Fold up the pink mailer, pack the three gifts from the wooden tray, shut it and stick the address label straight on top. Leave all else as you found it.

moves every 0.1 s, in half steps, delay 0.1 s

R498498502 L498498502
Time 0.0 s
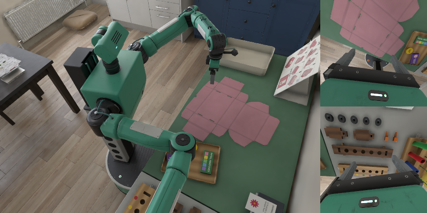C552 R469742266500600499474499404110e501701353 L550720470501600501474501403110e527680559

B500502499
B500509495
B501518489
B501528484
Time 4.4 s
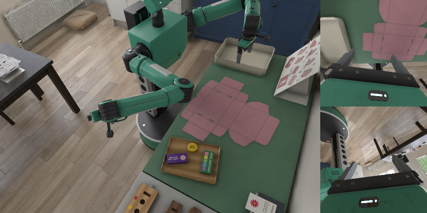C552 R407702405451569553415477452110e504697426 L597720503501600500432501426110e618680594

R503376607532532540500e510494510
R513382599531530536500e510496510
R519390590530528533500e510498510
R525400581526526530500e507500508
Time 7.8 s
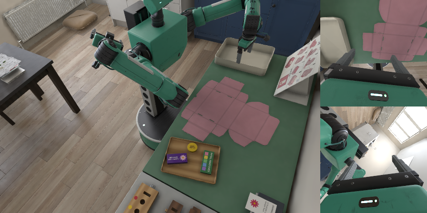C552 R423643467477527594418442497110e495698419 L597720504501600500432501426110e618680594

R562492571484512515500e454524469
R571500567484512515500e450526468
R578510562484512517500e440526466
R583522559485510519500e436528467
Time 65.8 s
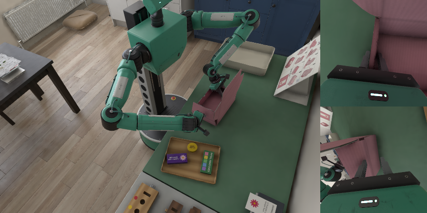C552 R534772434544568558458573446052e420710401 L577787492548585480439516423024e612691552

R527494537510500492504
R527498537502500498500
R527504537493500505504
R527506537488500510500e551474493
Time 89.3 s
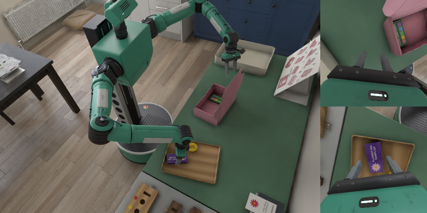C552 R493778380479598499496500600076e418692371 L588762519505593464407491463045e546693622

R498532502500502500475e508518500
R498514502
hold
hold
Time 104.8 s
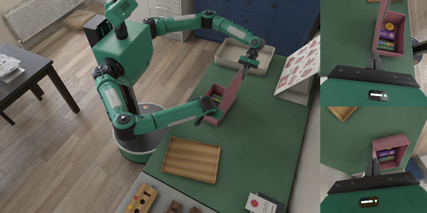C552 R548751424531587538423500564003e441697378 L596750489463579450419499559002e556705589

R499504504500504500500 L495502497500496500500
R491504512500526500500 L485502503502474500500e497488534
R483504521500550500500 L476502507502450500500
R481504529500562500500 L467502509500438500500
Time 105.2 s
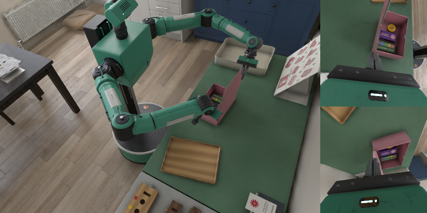C552 R547751425535587534432500573002e440696378 L595750490470579446412499548002e556704592

R483504531500564500500 L466502505502436500500
R487504532500564500500 L467502501502436500500e482458553
R489506532498564498500 L466504499500436500500
R491506533497560497500e536464524 L464504496498442500500
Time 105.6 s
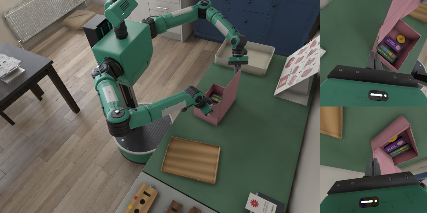C552 R543751431548587513472501596002e437688378 L590750491499578438400501502002e552698609

R495508532497554495500e545472528 L464506496496446499500
R497508530497552495500 L464508494496450499500e497470497
R497508530497552493500 L463508492496452499500e503508495
R499510533498552491500 L463510490494450499500e511540488
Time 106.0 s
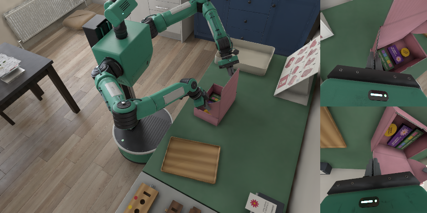C552 R542752437553584490513503599002e444682383 L584751491528575440408504461002e549687613

R500512535497556487500 L463514490490446498500e515548477
R500516535498558483500 L464516488485444495500e518544463
R500520535495556476500 L462520487479446491500e519548451
R497524532490548469500 L463526490474454486500e518558457
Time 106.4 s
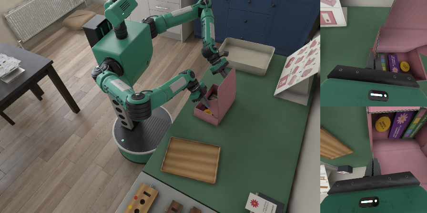C552 R542754444554577465553501585002e458681391 L578752490557566451433503426002e551696610

R490534528482532461500 L466534499467470474500
R483542523473512457500 L470542508465488464500
R476546515462494459500 L476546515469508454500e489586524
R478540507462484469500 L482540517479518456514e484564533
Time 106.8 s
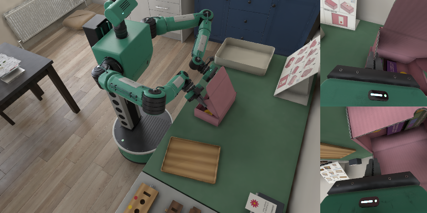C552 R540761449566551445567494574003e472688403 L572759491579537450448496415002e553712605

R485522505477488485500 L488524510489514475500e489536522
R493504503491496496500 L491508502497506493500e496510507
hold
L488496508504504501500
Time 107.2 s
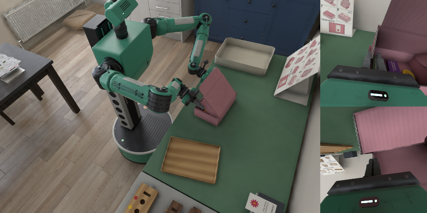C552 R538765450574536443561499579002e478693408 L570763493579520442441498419017e551721609

L464486533511512505500
L450480552520522511509e477452577
L466480550530534515500e470420588
L492486537537542516508
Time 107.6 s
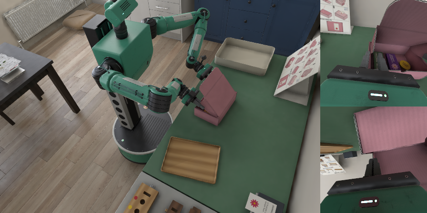C552 R538765450574536443561499579002e478692408 L564762499573528438434502425024e548716618

L507488526539544519500
L507488522537544518507e473410539
L509484516533538516500e482422517
L506482511528534514500e490418492
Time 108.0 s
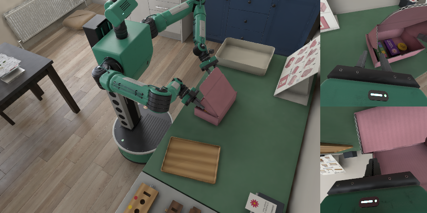C552 R538765450574536443561499579002e477692408 L565759506544557430412511454039e542696631

L503482507526530514508e495394466
L505480505526528512500e495384450
L507478504525524510500e497410450
L508478500521522509500e501454467
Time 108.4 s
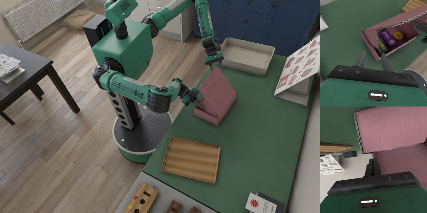C552 R538765450574536443561499579002e477692408 L567755508523573436403510476047e539676627

L506480499521522509508e508498483
L507470495528530512500e520528482
L510454490535540516509e529524459
L512440484541546519500
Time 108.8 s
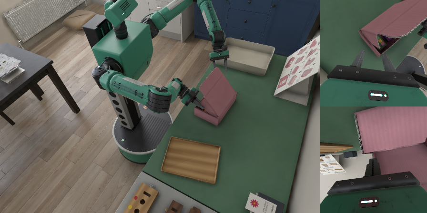C552 R538765450574536443561499579002e478693408 L570750508506585448400504496064e540673623

L513434478543548520508
L510432472543550520500
L507436469543548520509
L490448451541546519500e514476343
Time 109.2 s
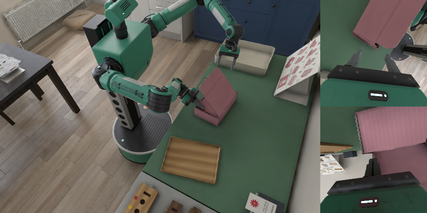C552 R538765450574536443561499579002e478692408 L573736503479595479406486530081e547670604

L471462426537542516506e505486329
L454484410532536513500e496500333
L443500404525526510506e489514346
L438508400521522507500e479522354
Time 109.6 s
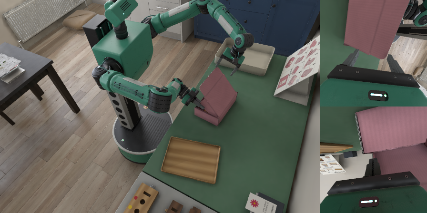C552 R538765450574536443561499579002e478692408 L566730487466593511420465549093e548667570

L438510400519522506500e471532354
R498498500 L453506426513516505500e473528390
L477502466
L495500497
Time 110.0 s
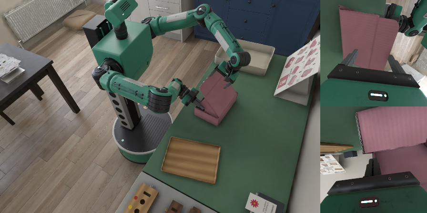C552 R537765449574535443561499579002e478692408 L555732469464589527429455554093e542671543

L499500506500500500500
hold
hold
L496512509497500497500
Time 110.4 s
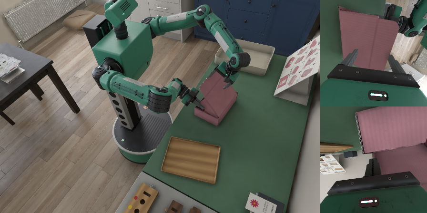C552 R538765450574536443561499579002e478692408 L555732469464589527429455554093e542672542

L492534525493502492500
L489546530493502492500
L485544523e510506519
L485540513
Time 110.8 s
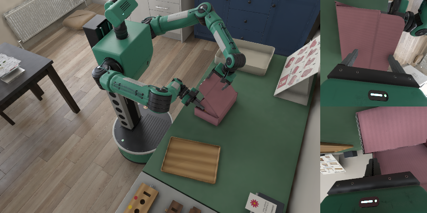C552 R537765450574535443561500579002e478692408 L554739473468592524428460556094e545672548

L486540509500500498496
L490538508492500488500
L495530503481500475491
L500522500473500465500e502468548
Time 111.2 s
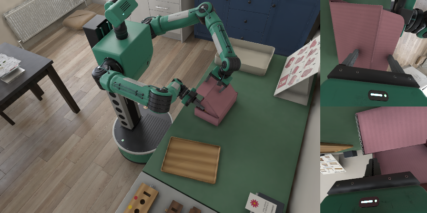C552 R538765449574535443561499579002e478693408 L551746475472594522426465557083e546672550

L502520498469500463489e498466545
L505520495471500463500e496470538
L508520493473500465486e495476530
L512516492474500468500
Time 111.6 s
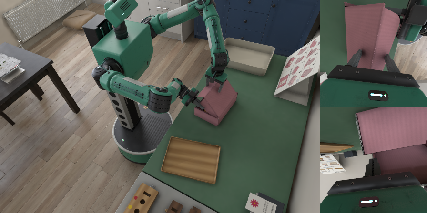C552 R537765450574535443561499579002e478693408 L553750474498600502421497561064e545665560

L510512492478500471490
L510508494486500480490
R498496500500500500512
L502504498498500498500
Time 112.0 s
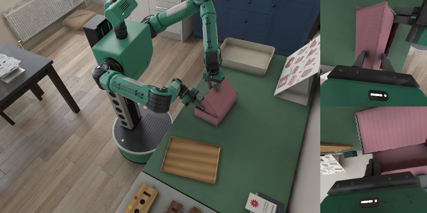C552 R538765450574535443561499579002e478693408 L555752472515598489422519560049e544660564

R498498502
hold
L500502500
R478488516
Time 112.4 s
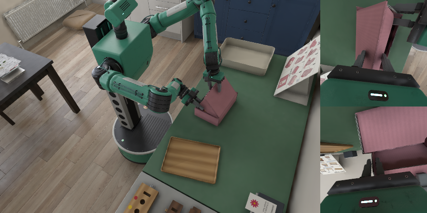C552 R537765450574535443561499579014e478692408 L555752472515598488422519560049e544660564

R444472541500500500505e511488517
R431464534503500503500e503470513
R443466500508500510507e476460480
R455470470511500515500e452460450 L495512505494500490500e505506507
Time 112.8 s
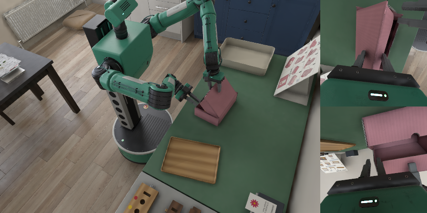C552 R527760455574537444561499579024e479690410 L555752472515598488422519560049e544660564

R458472460511500515503e439464442 L487526512483500476500e511514525
R473478447499490522500e429454441 L480536516474500468500e512518527
R496488427480474535503e414438442 L480540516475500466500e519532525
R502494408470464543500e403430446 L482542515476500468500e521544515
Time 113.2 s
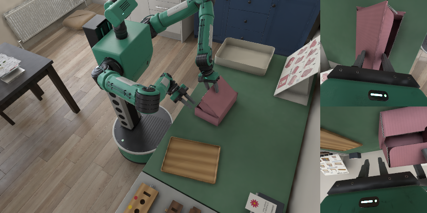C552 R521755445570550448557506582030e467680399 L552758474532592475428540556049e545662569

R493496400465460546500e391452439 L485544513477500472505
R493496394466460544500e378498424 L485534511492500490500
R501498385465460539500e373540419 L485524511513500515507
R515500378466464531500e381564427 L488514508526500532500
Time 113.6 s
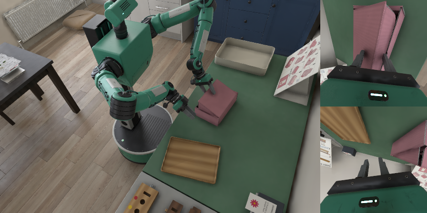C552 R520755424566560454524541588030e444672386 L549765477543584467434554552060e549669571

R525504377471470522500e394578440 L488512508530500539500
R533504376472472516500e415572459 L490514508533500544500
R536504375472472514500e430548472 L492516507536500549500
R535502377473472512500e447540482 L495520505530500541500
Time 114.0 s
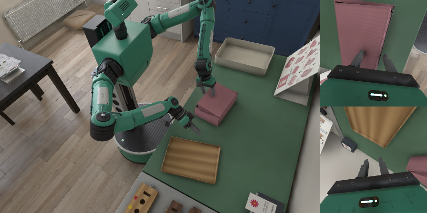C552 R526756397566561456497560580030e421686373 L547768478516598488423520560060e548669567

R535504379473474512500e464526488 L495524505519500525503
R535502379475474513500e481524494 L495520505508500510500
R535500381475474513500e495516497 L497510503
R535504381474474515500e508510500
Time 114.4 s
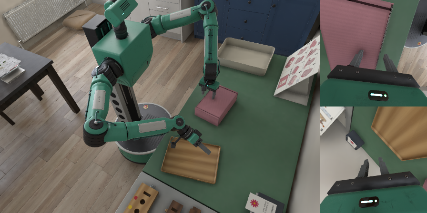C552 R533757370568560458476572565030e412692370 L547772478500600500421500561063e550675563

R537502381472472514503e520506502
R544508383473474510500e538514504 L500476502
R553516389474478507500e552522507 L500434502502500502483
R569528403473482500500 L513408488503500505500
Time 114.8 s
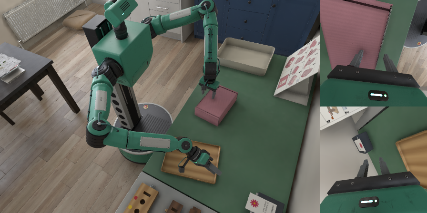C552 R541759343570559460459580544033e414694370 L547769478500600500421500561059e550675563

R583538420475488492503 L531412470505500507474
R596550435476492487500 L548434451508500510500
R604558445477494483500 L559454437510500512475e490520424
R578548464485496484500 L562464432510500512500e486530405
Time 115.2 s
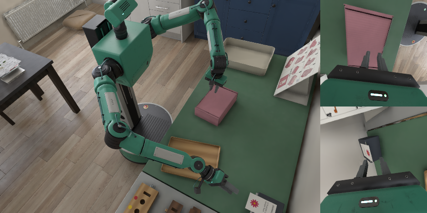C552 R559768325577547457460588525036e431705374 L554752470494600504421493561012e548672560

R535524489493500492500 L564464432510500512500e478538395
R505500505 L543472452508500510500
L517484479
hold
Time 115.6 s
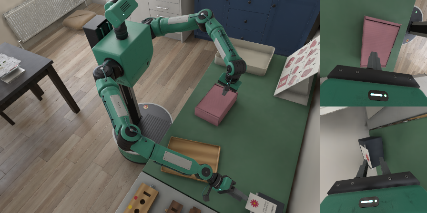C552 R566773321579541455464591520036e440717378 L565746458485598511422481560000e544677542

hold
hold
hold
hold
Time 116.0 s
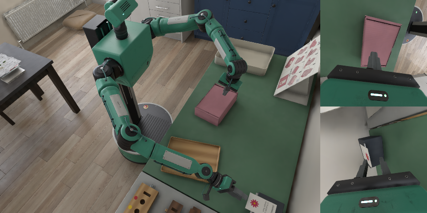C552 R566773322579541455465591520036e440717378 L565746458486598511422482560000e544678541

R499496506 L499498504
hold
hold
hold
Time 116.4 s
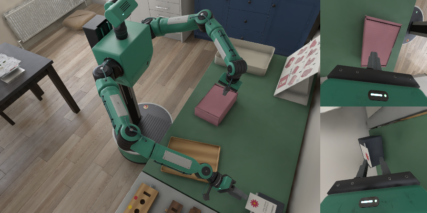C552 R566773322579541455465591520036e440717378 L565746458486598511422482560000e544678541

R511492494500500500494
R525486487498500500480e550496525
R529488488e559496529
R520496492500500500484e549498527
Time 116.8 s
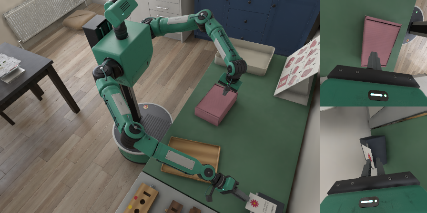C552 R570771320580540455465591520016e445716380 L565746458486598511422482560000e544678541

R509494496e535500518
Re518498512
hold
R498514502
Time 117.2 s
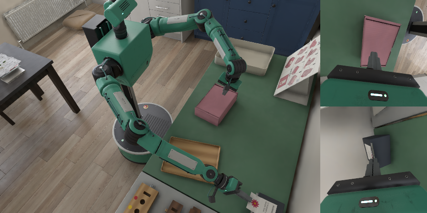C552 R572769319580539455466592519001e450716383 L565746458486598511422482560000e544678540

R497504503
R497486503
R489442512503500507500
R472398523506500511500
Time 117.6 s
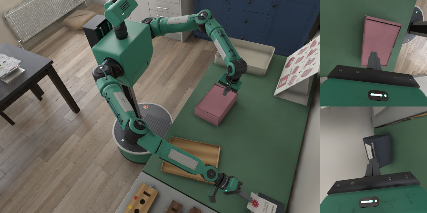C552 R572767319580541455465591520000e449714382 L565747457486598511422482560000e544678540

R436402549507502514500e427396468
R406434575507502514500e382450451
R393462587507500514500e375476456 L496506501
R396472592507498514500e390470472 L498516500
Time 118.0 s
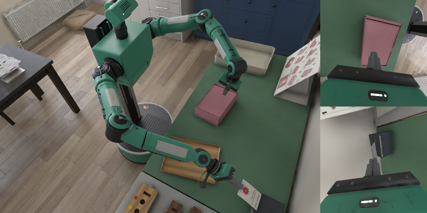C552 R559750329575549457457587525000e434695375 L565746458486598511422482560000e544678541

R402480599509498516500 L503524505
R411480605510500519500 L503522507
R432482620513504523500 L501522506
R457486632513506523500e503468507 L499518504
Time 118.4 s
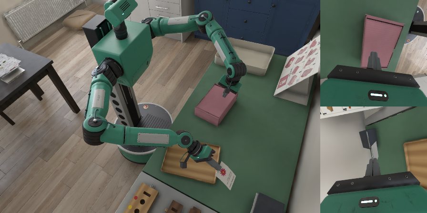C552 R539746350569561460447579531000e412689371 L565751458486598511422482560000e545680541

R473492640510508519500e526470510 L501512504
R480498639506508510500e533478509
R484504638500508500500e543488509
R484508636493508492500e555496512
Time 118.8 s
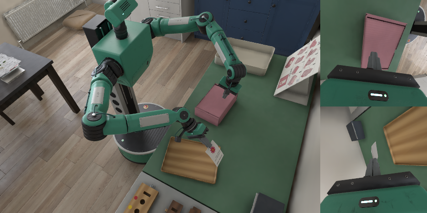C552 R533745378560570461442571539000e414683372 L566753458486598511422482560000e545682541

R487518632484508480500e569510513
R490522629478508469500e586528517
R496522630477506466500e607534526
R500520631478504469500e629530545
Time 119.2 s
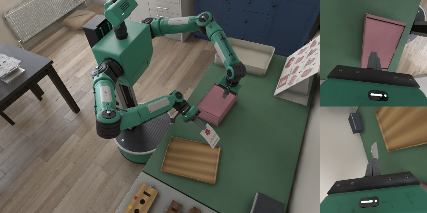C552 R531749405567554449456584532000e427684375 L565753458486598511422482560000e545682541

R501516633483502476500e638522563
R503514636488500481500e637524577
R509512635489500485500e634534591
R518514633488500487500e635510614
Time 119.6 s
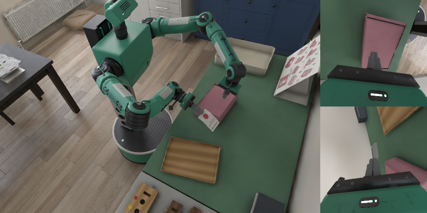C552 R532753433574536443472593522000e455690387 L566753458486598511422482560000e545682540

R535516629490500488500e635472651 L498498502
R551516622490500488500e620450672
R562518618492500490500e597452681
R565516606493500492500e570470665
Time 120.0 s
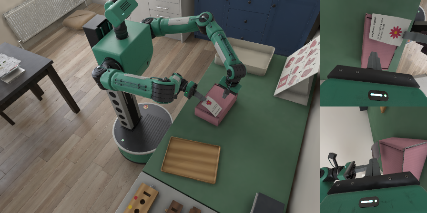C552 R541756459577524441481597515000e482686417 L566753458486598511422482560000e545682540

R543508567497500495500e536492596
R513502523e511502533
Re500502500
hold
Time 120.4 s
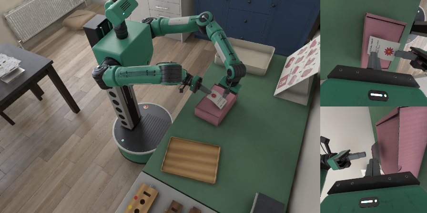C552 R549758471577521440484598513000e492683439 L566753459486598511422482560000e545682540

R498498502
hold
hold
L498496502
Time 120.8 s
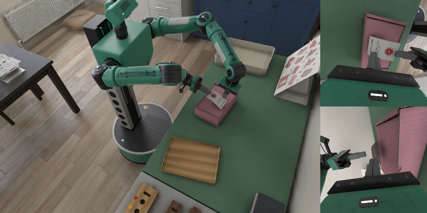C552 R549758471577521440484598513000e492682439 L566753459486598511422482560000e545682540

hold
hold
hold
R494514499 L495514495
R492530500 L494530490
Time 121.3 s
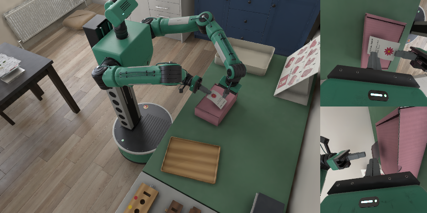C552 R549758471578521440483598513000e492682439 L566753459486598511422482560000e545681541

R487536505 L493546492
R485532511 L497552497e499526487
R485528511 L498554502
R488522508500502500512 L498550502
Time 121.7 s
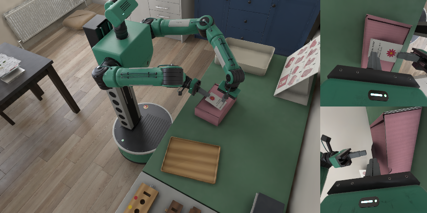C552 R547765472578521440483598513000e494688441 L565762457486598511422482560000e545686538

R493508505 L498542502
R495496503500500500500 L498532500
R495492503 L498516500
R491494504
